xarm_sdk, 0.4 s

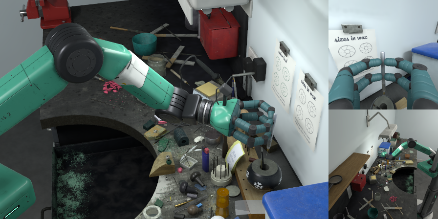R 574 564 213, 96 26 -5, 26 -97 -2, 3, tips 18 -10 129, 18 9 129, -18 9 130, -18 -10 130. Camera 911 -319 933, -48 65 -58, 82 57 -4
arm.set_servo_cartesian([573.9, 563.9, 212.5, -155.0, -86.6, -10.1])
arm.set_gripper_position(23)
arm.move_thumb(18.4, -10.3, 129.4)
arm.move_index(18.4, 9.1, 129.4)
arm.move_middle(-18.4, 9.2, 129.7)
arm.move_ring(-18.4, -10.0, 130.2)

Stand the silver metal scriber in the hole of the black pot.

arm.set_servo_cartesian([573.2, 565.1, 200.7, -155.3, -86.6, -9.8])
arm.set_gripper_position(0)
arm.move_thumb(18.4, -7.0, 128.2)
arm.move_index(18.4, 0.1, 122.4)
arm.move_middle(-18.4, 2.2, 126.6)
arm.move_ring(-18.4, -0.9, 124.8)
